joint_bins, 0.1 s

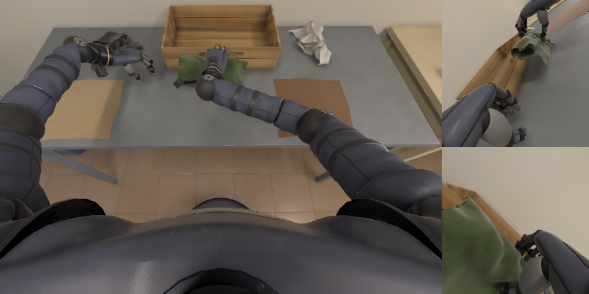R joints 53 6 -75 79 -21 -77 77, 670 17 112, 58 -18 -80, 81 -1 59, 59, tips 15 10 125, 21 83 126, 4 83 125, -13 77 122, -27 80 109. L joints 59 42 -59 50 115 -57 -72, 670 307 69, 13 -20 -97, -54 81 -24, 30, tips 15 -24 124, 21 -69 125, 4 -70 125, -13 -70 122, -28 -72 110. Torso joints 709. Base. Head 0 66. Camera 110 0 597, 41 0 -91, 0 -100 0

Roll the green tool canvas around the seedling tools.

129 127 129 123 129 132 128 116 128 128 128 128 128 128 128 128 128 128 128 128 128 128 128 128 128 128 127 128 128 128 80 128 128 128 128 128 128 128 128 128 128 128 128 128 128 128 128 128 128 128 128 128
